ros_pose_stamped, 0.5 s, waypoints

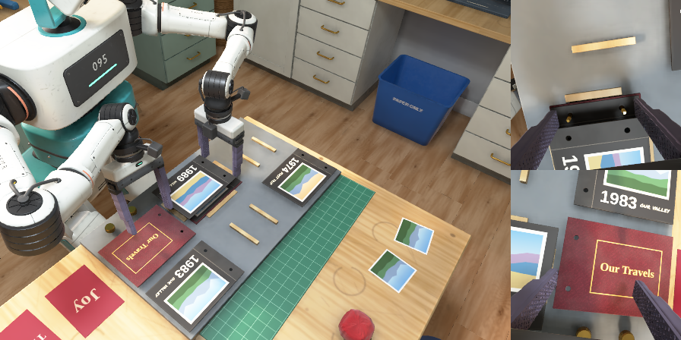R 329 -152 73, 27 -19 -94, -26 -96 13, 104. L 397 90 63, 0 0 -100, 97 -25 0, 104. Base. Camera 774 -610 880, -25 64 -73, 92 39 3
right_pose: {position: {x: 0.3287, y: -0.1520, z: 0.0732}, orientation: {x: 0.979, y: -0.120, z: 0.146, w: 0.082}}
right_gripper: {position: 0.1036}
left_pose: {position: {x: 0.3972, y: 0.0898, z: 0.0630}, orientation: {x: 0.792, y: 0.610, z: -0.001, w: 0.001}}
left_gripper: {position: 0.1041}
base: {forward: 0.0000, left: 0.0000, turn_left: 0.000}

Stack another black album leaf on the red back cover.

right_pose: {position: {x: 0.3366, y: -0.1273, z: 0.0680}, orientation: {x: 0.979, y: -0.121, z: 0.149, w: 0.071}}
right_gripper: {position: 0.1050}
left_pose: {position: {x: 0.4021, y: 0.1050, z: 0.0563}, orientation: {x: 0.794, y: 0.608, z: -0.009, w: 0.005}}
left_gripper: {position: 0.1040}
base: {forward: -0.0005, left: 0.0001, turn_left: 0.000}
